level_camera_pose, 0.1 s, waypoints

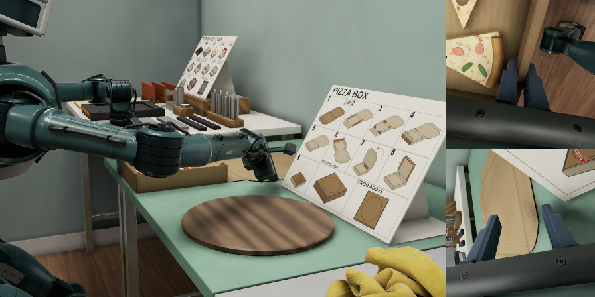R 128 352 1318, 35 48 80, 24 78 -57, 53. L -282 363 1389, 0 100 1, -92 0 -39, 10. Base. Camera 1198, 0 22 98, 100 0 0
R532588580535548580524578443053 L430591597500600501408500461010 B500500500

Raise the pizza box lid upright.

R532588579534549580524578442053 L430591597500600500408500461000
